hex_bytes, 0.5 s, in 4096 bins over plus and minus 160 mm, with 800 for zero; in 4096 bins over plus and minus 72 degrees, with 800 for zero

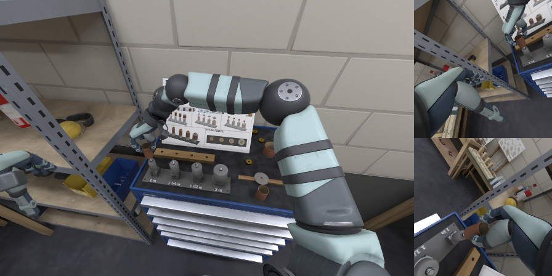R -204 387 361, 0 100 0, -100 0 -2, 23, tips 13 20 104, 20 55 105, 5 55 105, -8 36 47. L -318 275 155, 0 100 1, 39 1 -92, 81, tips 13 10 103, 18 -89 104, 3 -89 105, -11 -90 102. Base. Camera 548, 0 68 73, 100 0 0

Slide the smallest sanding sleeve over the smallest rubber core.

7FD7F993E800800800E77800800800800800800800800800800800800800800800800800800000800800800800800800800800800800800800800800800
